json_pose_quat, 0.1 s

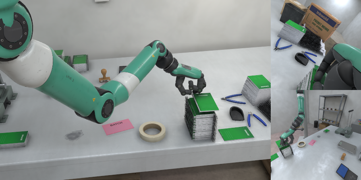R 816 -40 151, 10 -12 -99, 59 -79 15, 0, tips 24 45 132, 27 68 135, 9 56 78. Camera -188 -584 857, 65 56 -52, 63 -77 -4
{"arm": {"position": [0.816, -0.040, 0.151], "rotation": [0.071, 0.946, 0.313, 0.031], "gripper": 0.000, "thumb": [0.024, 0.045, 0.132], "index": [0.027, 0.068, 0.135], "middle": [0.009, 0.056, 0.078]}}

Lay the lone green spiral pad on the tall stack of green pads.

{"arm": {"position": [0.815, -0.041, 0.137], "rotation": [0.075, 0.946, 0.313, 0.030], "thumb": [0.026, 0.053, 0.129], "index": [0.029, 0.059, 0.129]}}
